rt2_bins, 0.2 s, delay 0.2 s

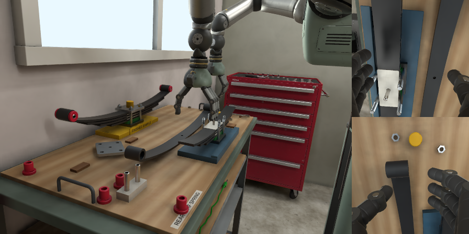R 474 -220 146, -2 -7 -100, -100 0 2, 50, tips 0 -35 145, 23 33 147, 0 33 147, -23 33 146. L 423 177 139, -2 3 -100, 100 0 -2, 109, tips 0 64 145, 23 -62 147, 0 -62 147, -23 -63 147. Base. Camera 150 967 343, 39 -89 -26, -91 -41 5

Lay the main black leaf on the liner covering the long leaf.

0 134 158 111 123 129 128 154 128 128 128 128 128 128 128 128 128 128 128 128 147 159 121 135 129 128 87 128 125 128 128 134 128 128 134 128 128 134 128 128 128 128
